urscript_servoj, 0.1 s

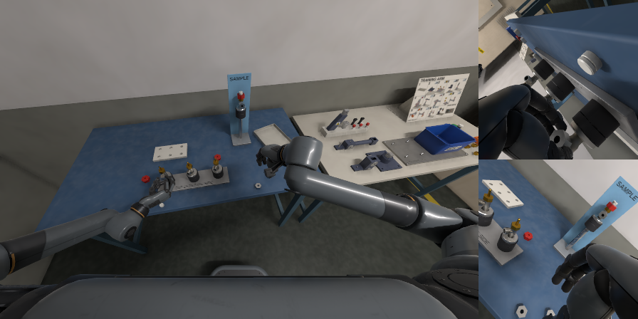R joints 26 60 -49 139 29 -72 54, 462 -99 212, 0 1 -100, 93 37 0, 43, tips 17 17 123, 26 77 124, 6 76 124, -13 40 67. L joints 3 75 -54 90 -122 -44 89, 488 338 87, 98 19 0, -19 97 16, 20, tips 18 -29 123, 25 -65 124, 6 -67 125, -13 -40 64. Torso joints 798. Base. Head 0 52. Camera 125 0 696, 62 0 -79, 0 -100 0
servoj([0.4502, 1.0551, -0.8600, 2.4200, 0.4975, -1.2553, 0.9422]) # right
rq_move(142) # right
set_thumb([0.017, 0.017, 0.123]) # right
set_index([0.026, 0.077, 0.124]) # right
set_middle([0.006, 0.076, 0.124]) # right
set_ring([-0.013, 0.040, 0.067]) # right
servoj([0.0452, 1.3140, -0.9475, 1.5649, -2.1343, -0.7724, 1.5542]) # left
rq_move(202) # left
set_thumb([0.018, -0.029, 0.123]) # left
set_index([0.025, -0.065, 0.124]) # left
set_middle([0.006, -0.067, 0.125]) # left
set_ring([-0.013, -0.040, 0.064]) # left
set_torso([0.798])
set_base([0.000, 0.000, 0.0000])
set_head([-0.0004, 0.9065])

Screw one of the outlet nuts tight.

servoj([0.4490, 1.0528, -0.8634, 2.4176, 0.4927, -1.2537, 0.9425]) # right
rq_move(141) # right
set_thumb([0.017, 0.017, 0.124]) # right
set_ring([-0.013, 0.040, 0.066]) # right
servoj([-0.0363, 1.3577, -0.8324, 1.6912, -2.0092, -0.4803, 1.1205]) # left
rq_move(243) # left
set_thumb([0.018, -0.037, 0.121]) # left
set_index([0.025, -0.061, 0.123]) # left
set_middle([0.006, -0.063, 0.123]) # left
set_ring([-0.013, -0.040, 0.061]) # left
set_torso([0.799])
set_base([0.000, 0.000, 0.0003])
